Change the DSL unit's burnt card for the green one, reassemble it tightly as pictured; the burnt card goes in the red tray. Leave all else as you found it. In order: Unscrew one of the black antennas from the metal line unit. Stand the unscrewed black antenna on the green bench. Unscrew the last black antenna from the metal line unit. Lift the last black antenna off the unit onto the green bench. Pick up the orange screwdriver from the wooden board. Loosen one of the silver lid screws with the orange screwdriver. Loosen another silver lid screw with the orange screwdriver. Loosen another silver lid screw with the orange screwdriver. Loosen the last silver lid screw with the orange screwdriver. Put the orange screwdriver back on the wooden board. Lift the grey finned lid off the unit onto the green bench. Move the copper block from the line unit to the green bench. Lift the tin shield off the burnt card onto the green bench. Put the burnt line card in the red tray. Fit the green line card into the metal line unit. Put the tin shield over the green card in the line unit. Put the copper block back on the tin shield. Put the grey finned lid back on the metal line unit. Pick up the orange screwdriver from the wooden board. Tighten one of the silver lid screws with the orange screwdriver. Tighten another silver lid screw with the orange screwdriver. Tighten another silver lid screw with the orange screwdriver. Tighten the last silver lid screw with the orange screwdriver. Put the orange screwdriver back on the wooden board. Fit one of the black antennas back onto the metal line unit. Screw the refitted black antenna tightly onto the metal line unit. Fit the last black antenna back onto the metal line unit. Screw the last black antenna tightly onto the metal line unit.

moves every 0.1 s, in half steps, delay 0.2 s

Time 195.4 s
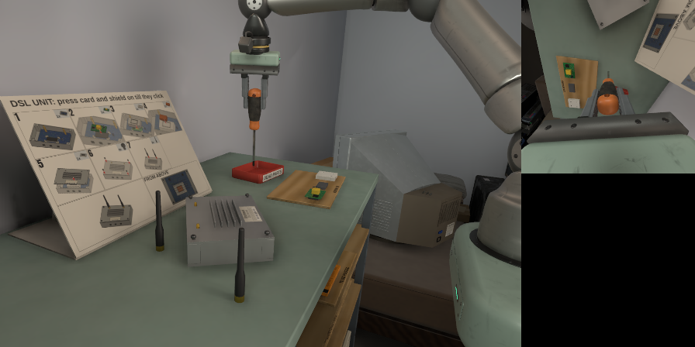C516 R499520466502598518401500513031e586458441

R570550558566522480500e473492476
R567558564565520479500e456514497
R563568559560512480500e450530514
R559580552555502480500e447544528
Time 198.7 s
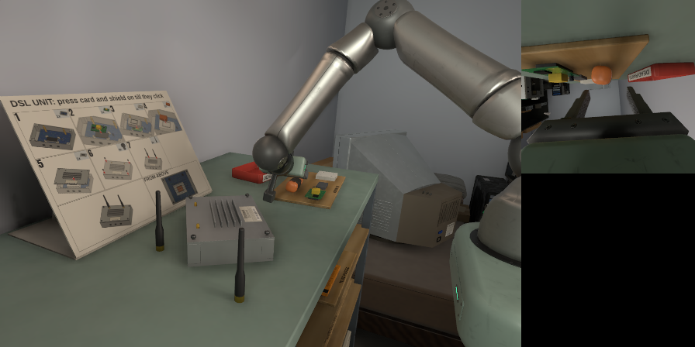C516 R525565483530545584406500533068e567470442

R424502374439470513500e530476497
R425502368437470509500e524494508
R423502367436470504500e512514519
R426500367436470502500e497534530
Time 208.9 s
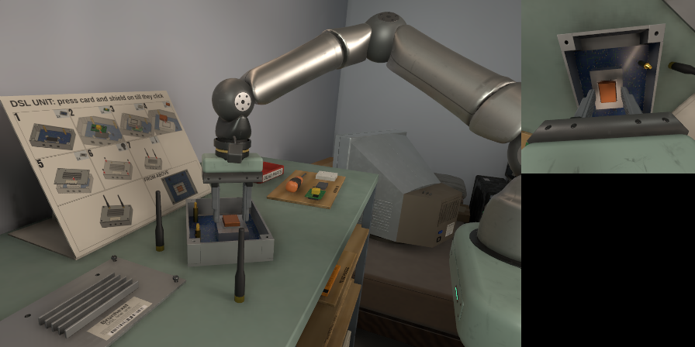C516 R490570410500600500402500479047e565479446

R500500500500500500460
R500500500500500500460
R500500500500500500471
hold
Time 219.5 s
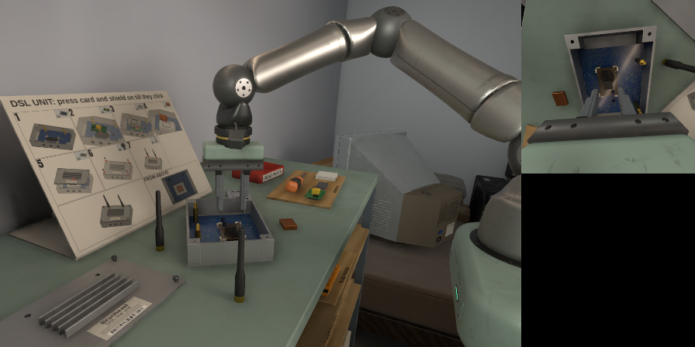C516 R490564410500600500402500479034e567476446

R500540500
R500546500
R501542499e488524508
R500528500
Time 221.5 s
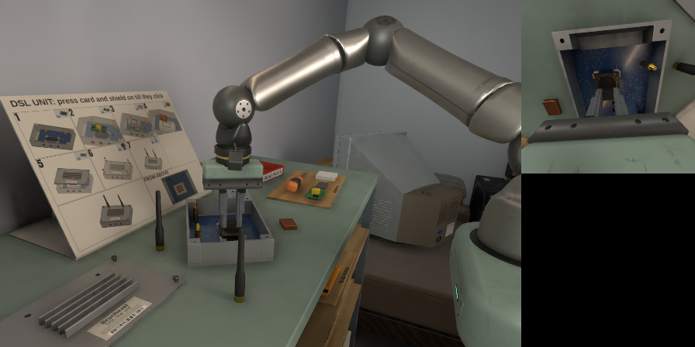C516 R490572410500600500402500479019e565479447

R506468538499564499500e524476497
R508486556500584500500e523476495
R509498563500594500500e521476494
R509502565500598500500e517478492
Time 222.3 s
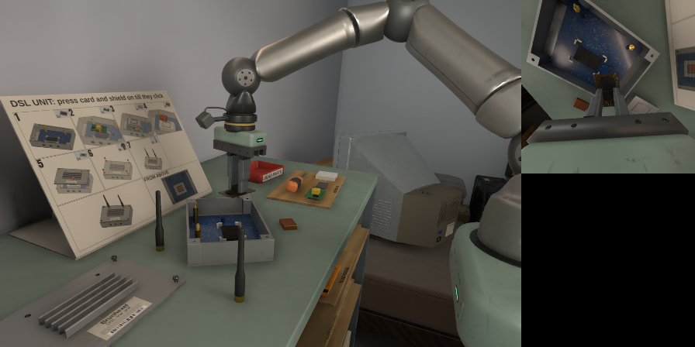C516 R492561427500600500425500567019e574468444

R509504565501598499500e502490493
R509504565500596500500e502492493
R509504565501596501500e500494494
R507506567501598501500
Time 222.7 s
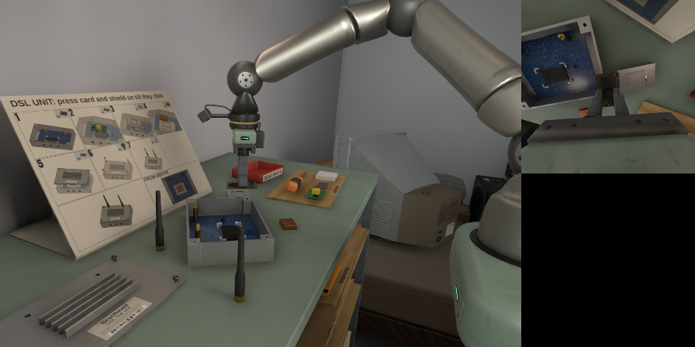C516 R494562444500600500500500600019e576465443

R507506567500598500500
R510504567500598500500
R510504567500598500500e493506501
R509504565500596500500e491512505
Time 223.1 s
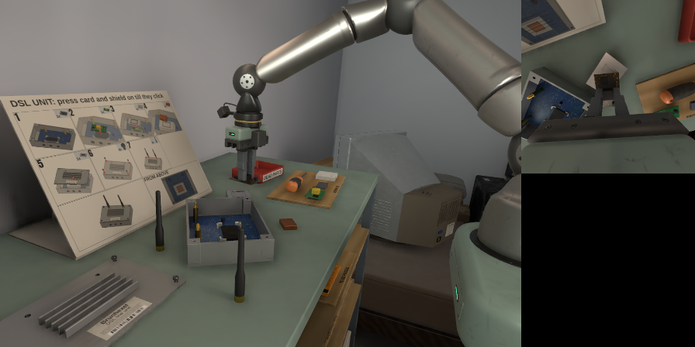C516 R495563457500600500561500579019e575464442

R509506565500596500500e487512504
R509504565501598501500e486512502
R507504567501598501500e484516504
R507506567500598500500e481520506
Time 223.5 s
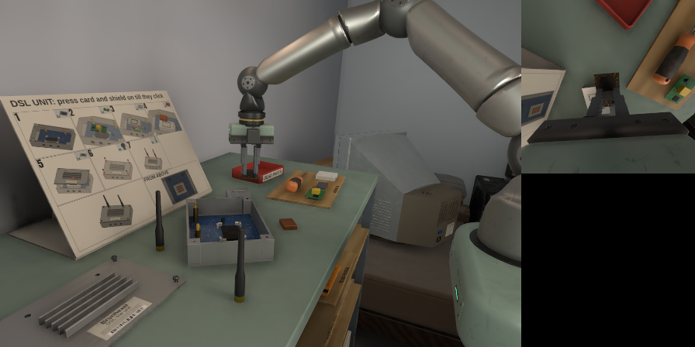C516 R497564473500600500600500507019e572466442

R509506565500596500500e480524508
R509506565501596499500e480526508
R509506565501598499500
R507504567501598501500
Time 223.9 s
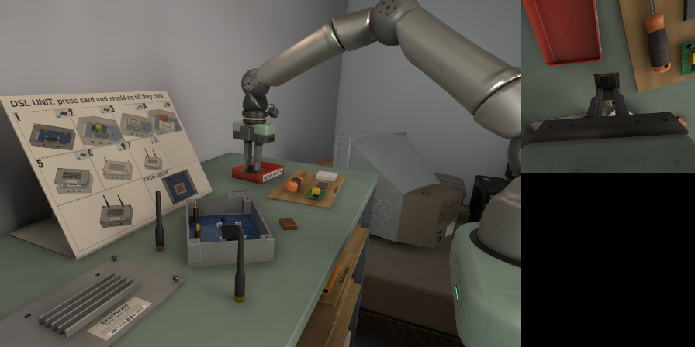C516 R498565486500600500583500445019e569471443

R509504565501596501500
R507504564500596500500
R507506561500596500500
R508504556500588500500e487550518
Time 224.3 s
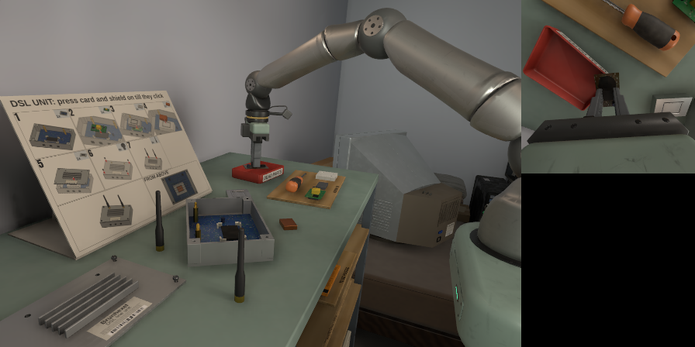C516 R501566503500600500514500401019e564478445

R507502548501566499500e492550518
R507504540501540499500
R503504524501518501500
R501500513
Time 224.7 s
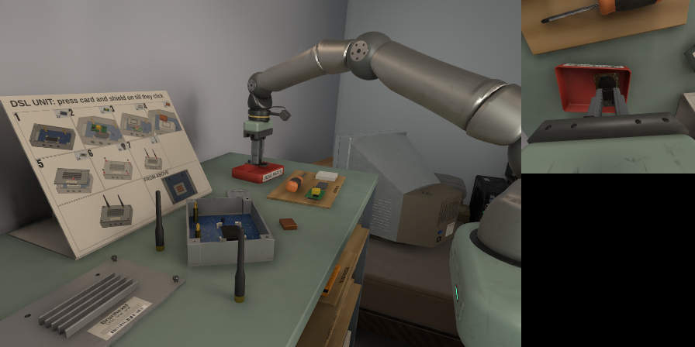C516 R502567514500600499457499410019e560489449

R501500504500500500500
hold
R500500500
hold
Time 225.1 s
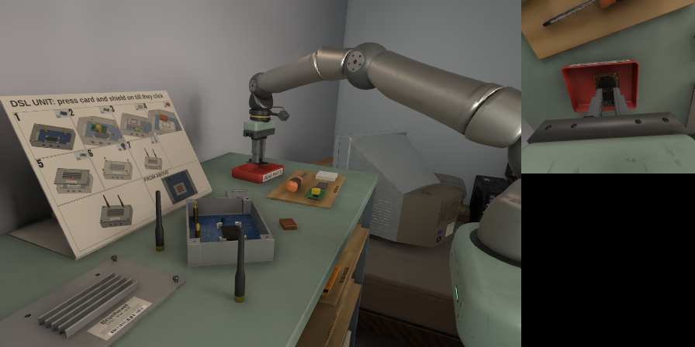C516 R503567519500600500445500416019e560493450

R500504500
R499520501500502500500
R498538504
R498544504
R500540503
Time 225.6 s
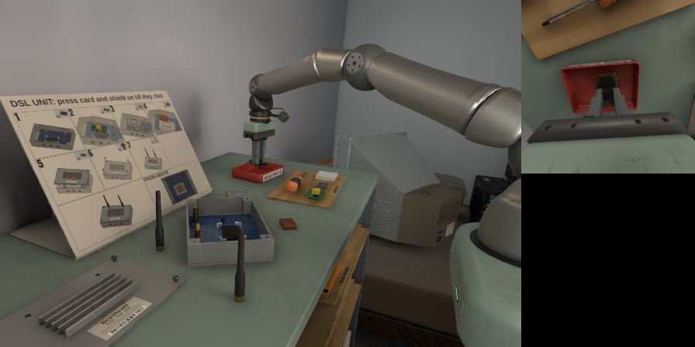C516 R503569519500600500445500417019e560494451

R500526503
R500514503500500500513
hold
hold
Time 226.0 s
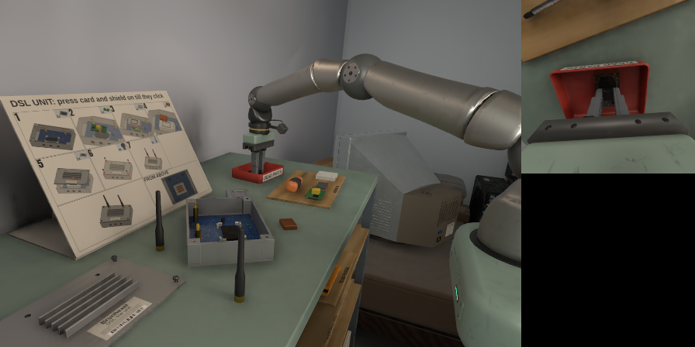C516 R502577520500600500445500417019e559499452

hold
hold
hold
R501472499500498500500
R505446493500492500503
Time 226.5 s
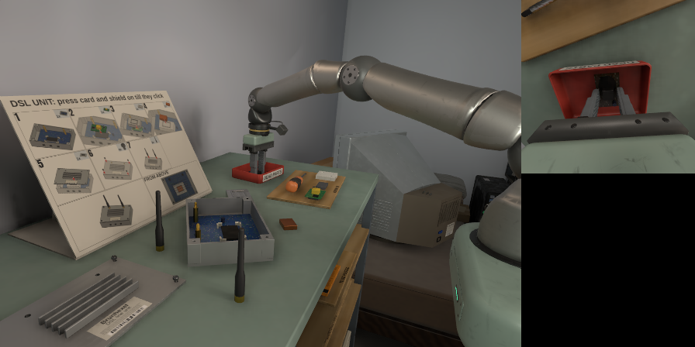C516 R502578520500600500445500417032e559500452

R521442473500472500500
R542458448500450500500
R558476427500428500500
R567494419500412500500e570396473
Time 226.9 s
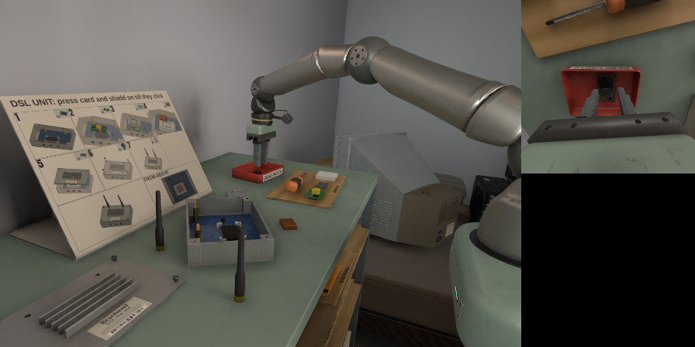C516 R504569517500600500453500411035e561490450

R569502415499406499500e573414476
R570502414499406499500e572424475
R569502412499406499500e568434473
R569504412499406499500e566444472
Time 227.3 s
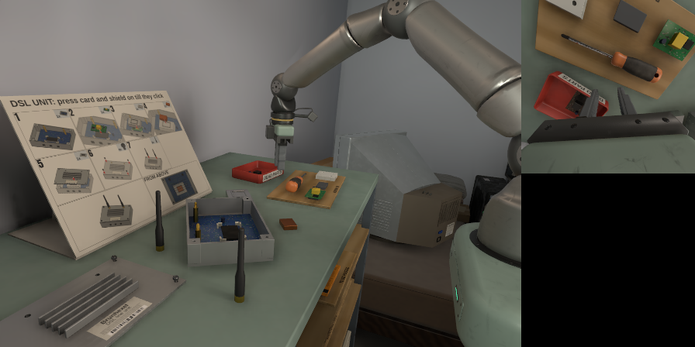C516 R518566501500600501514501401035e576466444

R566502418499408499500e563454474
R560502426499414499500
R548502440497436500500
R534502455497460500500
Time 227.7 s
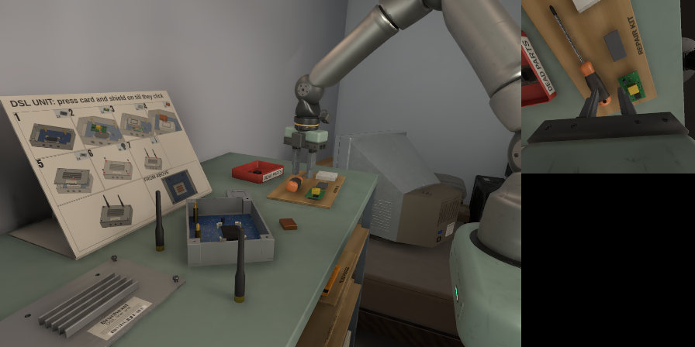C516 R535567480500600501581501441035e590453437

R521502475499482499500
R509500489
hold
hold
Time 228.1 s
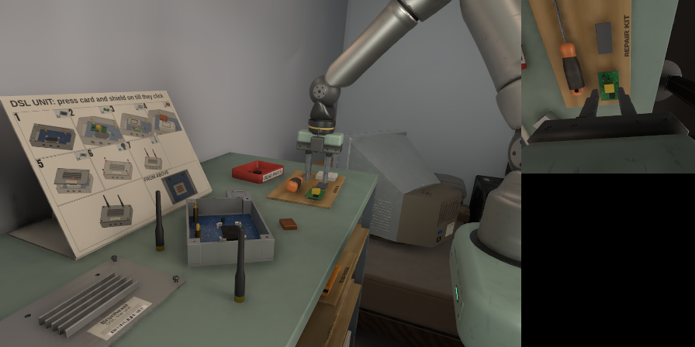C516 R542567472500600501593500465035e597448433

hold
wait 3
R501526499500498500500
R501548499
R500540500
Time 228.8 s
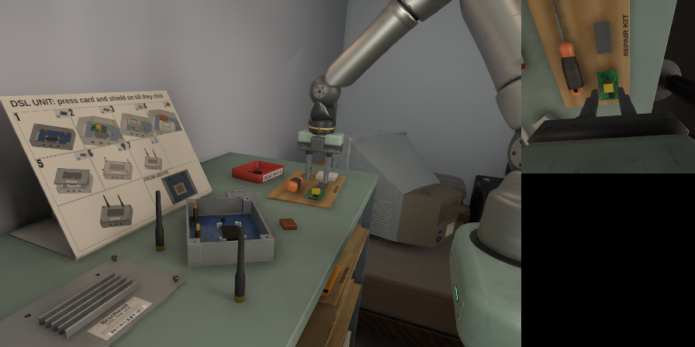C516 R542567471500600500593500464035e597448433

R499516501
R500504500
hold
hold
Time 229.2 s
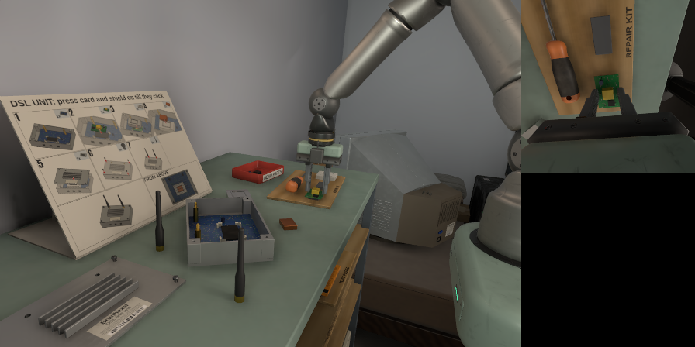C516 R542575471500600500594500465035e595451436

R500500500500500500465
hold
hold
hold
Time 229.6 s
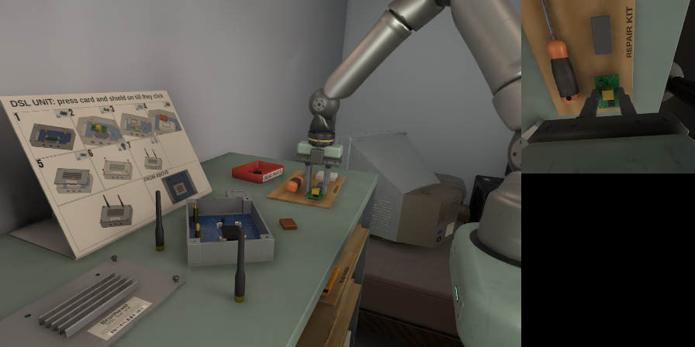C516 R542575471500600500594500465021e595451436

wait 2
R499494501
R499486499
R496462496500498500500
R486442485500496500500e517476474
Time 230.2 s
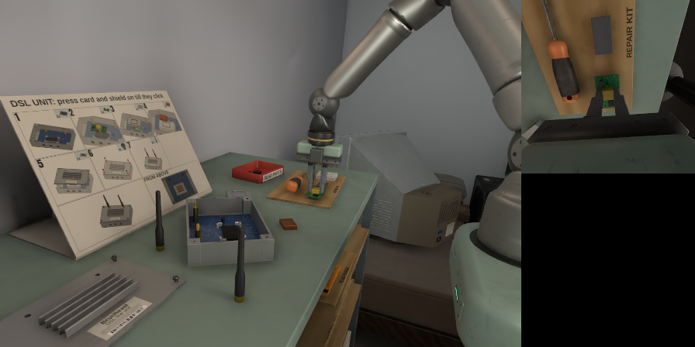C516 R542574471500600500594500465019e595451436

R459450453500488500500
R431472419500480500500
R412486402500476500500
R409494396499474499500e451502482
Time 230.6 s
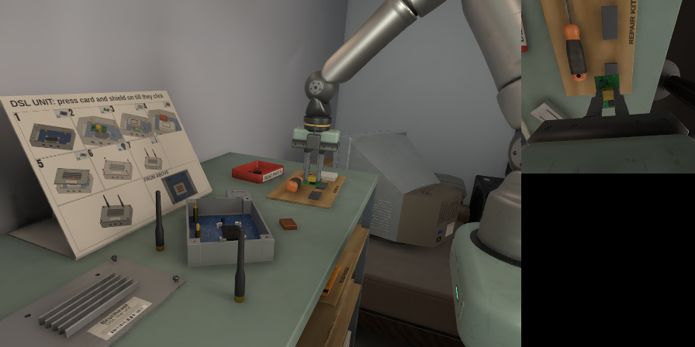C516 R536564464500600500596500471019e596446431

R409498396497472500500
R409498396499472501500
R409498396500472500500
R408498397500472500500e437518485
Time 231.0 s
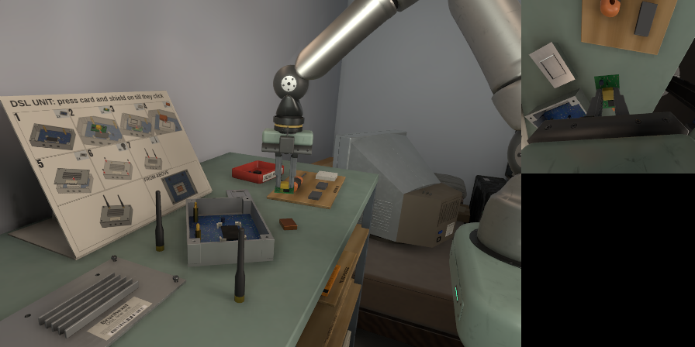C516 R516563441500600500600500491019e585446426

R411498400499472501500e438524489
R420502408499474501500e438526486
R442518431500480500500e445528491
R465532459501488501500
